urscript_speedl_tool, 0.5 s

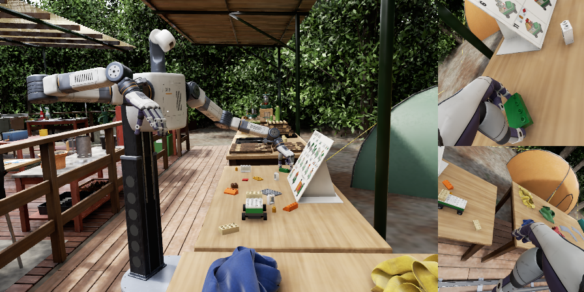R -233 112 1110, 0 100 0, 88 0 -48, 96, tips 15 -12 123, 21 106 124, 4 106 125, -13 107 122, -28 104 102. L 384 449 1954, 0 100 0, -66 0 75, 40, tips 15 -8 125, 15 -82 125, 6 -43 73, -10 -40 65, -21 -39 59. Base. Camera 468, -1 15 99, 100 4 0

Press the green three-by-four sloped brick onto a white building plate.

speedl(in_tool([0.000, 0.000, 0.000, 0.00, 0.00, 0.00]), a=5) # right
rq_move(0) # right
set_thumb([0.000, 0.000, 0.000]) # right
set_index([0.000, 0.000, 0.000]) # right
set_middle([0.000, 0.000, 0.000]) # right
set_ring([0.000, 0.000, 0.000]) # right
set_little([0.000, 0.000, 0.000]) # right
speedl(in_tool([0.000, 0.000, -0.023, 0.00, 0.00, 0.00]), a=5) # left
rq_move(191) # left
set_thumb([0.001, -0.017, -0.002]) # left
set_index([0.002, 0.017, -0.004]) # left
set_middle([-0.001, 0.000, -0.008]) # left
set_ring([0.000, 0.000, -0.008]) # left
set_little([0.001, 0.000, -0.005]) # left
set_base([0.000, 0.000, 0.000])
